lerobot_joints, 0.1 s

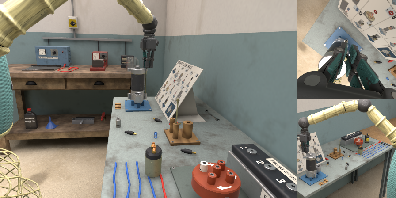R joints 132 8 33 73 -31 -69 28, 880 -55 247, 0 1 -100, 3 -100 -1, 9. Torso joints 565. Base. Camera 242 -1064 392, 52 81 -29, 85 -53 3
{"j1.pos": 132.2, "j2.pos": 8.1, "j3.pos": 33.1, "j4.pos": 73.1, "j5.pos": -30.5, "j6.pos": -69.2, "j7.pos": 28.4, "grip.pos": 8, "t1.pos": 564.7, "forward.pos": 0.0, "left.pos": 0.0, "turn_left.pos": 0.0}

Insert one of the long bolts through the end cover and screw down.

{"j1.pos": 134.3, "j2.pos": 5.3, "j3.pos": 27.7, "j4.pos": 73.4, "j5.pos": -24.8, "j6.pos": -67.5, "j7.pos": 50.8, "grip.pos": 0, "t1.pos": 564.6, "forward.pos": 0.0, "left.pos": 0.0, "turn_left.pos": 0.0}
